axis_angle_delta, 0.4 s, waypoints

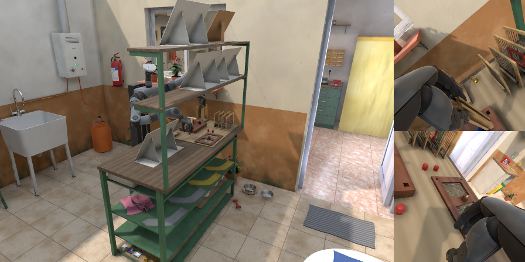R 584 -110 1002, 0 0 -100, 82 57 0, 37, tips 17 20 124, 26 73 125, 6 73 125, -13 40 67. L 540 240 1145, 0 0 -100, 5 -100 0, 16, tips 17 -32 123, 25 -64 124, 6 -64 124, -13 -42 57. Base. Camera 1817 -1952 1857, -49 79 -36, 85 52 0

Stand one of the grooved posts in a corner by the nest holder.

right position: 0.5 -1.3 -0.7; rotation: -0.27 -0.12 -0.96 1.7; gripper: 3.6; thumb: 0.0 0.0 0.0; index: 0.0 0.0 0.0; middle: 0.0 0.0 0.0; ring: 0.0 0.0 -0.1
left position: 1.4 -13.7 -1.5; rotation: -0.86 -0.50 0.09 0.3; gripper: 0.2; thumb: 0.2 -1.7 -0.6; index: -0.1 0.9 -0.3; middle: 0.0 0.8 -0.3; ring: 0.0 0.1 0.1
base: 0.0 0.0 0.0
